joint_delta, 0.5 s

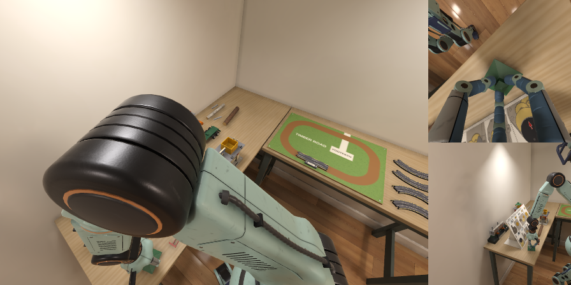R joints -55 33 122 -15 22 25, 215 341 35, 0 0 -100, 72 69 0, 20, tips 0 -17 147, 17 9 148, -16 9 148. Torso joints 289. Base. Camera 41 173 719, 59 -31 -74, -46 -89 0

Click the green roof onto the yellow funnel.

R500502500500500499480t500512495i484492492m516491492 B500500500
